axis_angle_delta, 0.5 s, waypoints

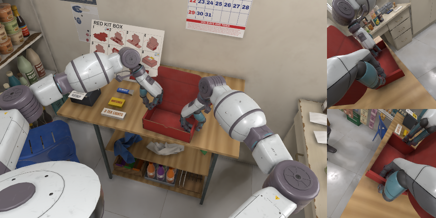R 806 -212 850, -3 -36 -93, 9 93 -36, 17, tips 25 51 146, 36 87 152, 7 90 150. L 830 20 907, 0 8 -100, 5 100 8, 0, tips 20 -46 153, 30 -60 153, 7 -59 152. Base. Camera 75 -253 1720, 67 18 -72, 28 -96 2

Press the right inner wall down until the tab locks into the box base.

right position: 0.2 -0.1 -0.5; rotation: -0.98 0.21 -0.04 1.2; gripper: 4.0; thumb: -0.1 -1.1 0.2; index: 0.3 1.8 0.0; middle: 0.0 0.7 0.3
left position: 0.2 0.2 -1.4; rotation: 0.66 0.75 -0.11 0.5; thumb: 0.0 -0.3 -0.1; index: 0.1 -0.4 0.1; middle: 0.0 -0.4 0.3
base: 0.0 0.0 0.0
